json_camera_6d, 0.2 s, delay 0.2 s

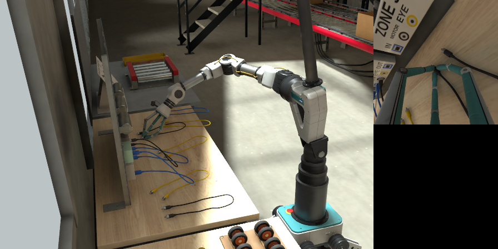R -227 63 2175, -59 80 -4, 62 49 61, 10, tips 0 -11 198, 11 3 199, -11 3 199. Base. Camera 986, -7 -90 -43
{"arm": {"position": [-0.227, 0.063, 2.175], "rotation": [-0.512, -0.337, 0.790, 0.622, 0.488, 0.612], "gripper": 0.010, "thumb": [0.000, -0.011, 0.198], "index": [0.011, 0.003, 0.199], "middle": [-0.011, 0.003, 0.199]}, "base": [0.000, 0.000, 0.000]}

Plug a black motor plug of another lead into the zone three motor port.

{"arm": {"position": [-0.230, 0.030, 2.160], "rotation": [-0.437, -0.359, 0.825, 0.642, 0.518, 0.565], "gripper": 0.000, "thumb": [0.000, -0.002, 0.195], "index": [-0.005, -0.002, 0.193], "middle": [0.005, -0.002, 0.193]}, "base": [0.000, 0.000, 0.000]}
